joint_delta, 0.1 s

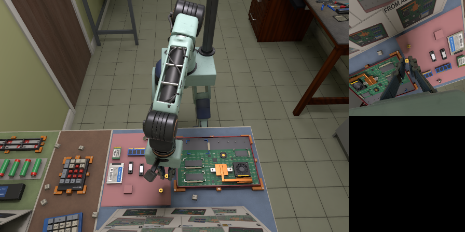R joints -3 40 -17 69 11 73 -4, 623 -77 928, 0 0 -100, -18 -98 0, 13. Torso joints 246. Base. Camera 922 -45 1648, -60 0 -80, 2 100 -2

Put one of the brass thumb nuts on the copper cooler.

R506484543520470488343494 B500500500
